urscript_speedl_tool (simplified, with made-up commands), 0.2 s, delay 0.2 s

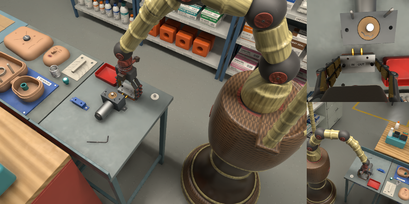R -132 997 787, 0 100 0, -83 0 55, 103. Base. Camera 1017, 0 81 58, 100 1 0

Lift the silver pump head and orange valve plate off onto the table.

speedl(in_tool([0.000, -0.001, 0.007, 0.01, -0.01, 0.00]), a=5)
rq_move(25)
set_base([0.000, 0.000, 0.00])
